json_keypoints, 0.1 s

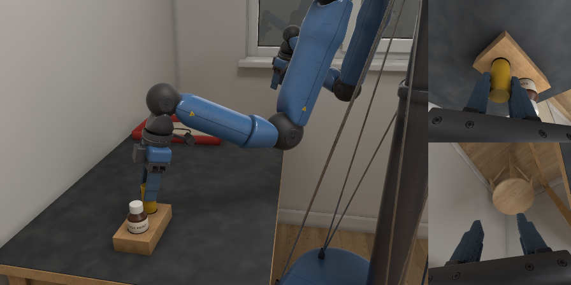R 477 -336 137, 29 -8 -95, 1 100 -8, 54. L 352 588 88, 12 21 -97, -86 51 0, 31. Base. Camera -223 1117 531, 54 -75 -39, -82 -58 -2
{"right": {"points": [442.9, -325.7, 251.3, 476.7, -372.5, 139.8, 477.5, -298.7, 133.7]}, "left": {"points": [337.1, 563.8, 204.5, 329.8, 601.5, 87.9, 373.8, 575.3, 88.0]}, "base": [0.0, 0.0, 0.000]}

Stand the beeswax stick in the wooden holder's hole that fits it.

{"right": {"points": [442.9, -325.9, 251.3, 476.8, -372.6, 139.7, 477.5, -298.9, 133.6]}, "left": {"points": [337.1, 563.6, 189.2, 331.9, 600.2, 72.6, 371.8, 576.4, 72.7]}}
